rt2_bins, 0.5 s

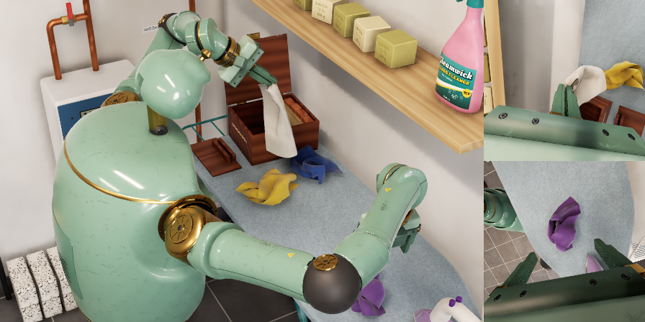R 452 -319 1029, 1 20 -98, 100 -9 -1, 110. L 429 149 1206, 75 -16 -64, -63 11 -77, 2. Base. Camera -233 -1173 2016, 33 75 -58, 91 -41 -1

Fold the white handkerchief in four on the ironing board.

0 128 128 128 128 128 128 0 133 181 131 129 128 99 248 128 128 128
